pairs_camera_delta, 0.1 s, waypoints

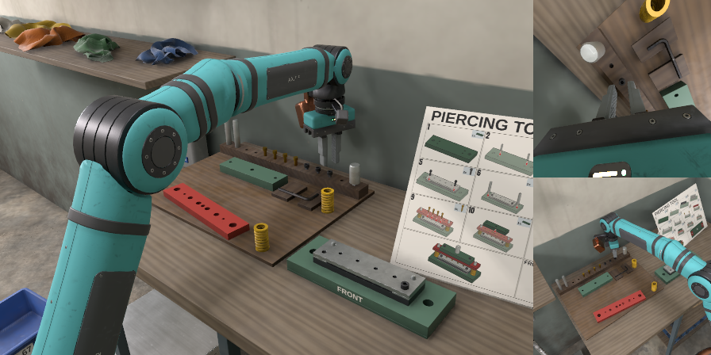R 149 -44 1162, 7 89 45, -90 24 -35, 21. Base. Camera 572, -6 -89 -45

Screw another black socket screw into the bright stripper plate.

position x=+1 y=+17 z=+9 rotation rx=+0.0 ry=+0.4 rz=+0.2 | base forward=+1 left=+0 turn_left=+0.0
